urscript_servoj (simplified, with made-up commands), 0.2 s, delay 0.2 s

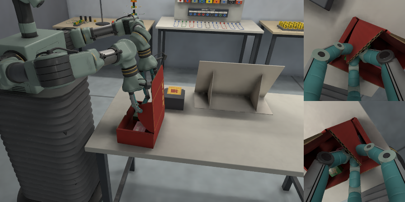R joints 108 25 -101 100 -119 97 20, 546 -96 969, 26 -2 -97, -88 -43 -22, 0, tips 0 -4 146, 9 5 146, -5 4 146. L joints 103 30 -94 102 -126 104 12, 548 126 969, 26 1 -97, 86 -45 22, 0, tips 0 5 145, 10 -5 146, -4 -4 145. Torso joints 297. Base. Camera 761 -867 1469, -19 84 -50, 98 22 1
right: servoj([1.8818, 0.4428, -1.7641, 1.7472, -2.0836, 1.6966, 0.3429])
right: rq_move(255)
right: set_thumb([0.000, -0.004, 0.146])
right: set_index([0.009, 0.005, 0.146])
right: set_middle([-0.005, 0.004, 0.146])
left: servoj([1.7975, 0.5311, -1.6443, 1.7750, -2.1957, 1.8126, 0.2123])
left: rq_move(255)
left: set_thumb([0.000, 0.005, 0.145])
left: set_index([0.010, -0.005, 0.146])
left: set_middle([-0.004, -0.004, 0.145])
set_torso([0.297])
set_base([0.000, 0.000, 0.0000])

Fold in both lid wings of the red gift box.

right: servoj([1.8582, 0.4918, -1.8056, 2.0659, -2.3676, 1.6582, 0.6721])
right: rq_move(209)
right: set_thumb([0.000, 0.018, 0.130])
right: set_index([-0.018, -0.011, 0.124])
right: set_middle([0.020, -0.012, 0.123])
left: servoj([1.7517, 0.6014, -1.6738, 2.0890, -2.4545, 1.7646, 0.5003])
left: rq_move(214)
left: set_thumb([0.000, -0.015, 0.132])
left: set_index([-0.018, 0.010, 0.124])
left: set_middle([0.019, 0.011, 0.124])
set_base([0.000, 0.000, 0.0001])
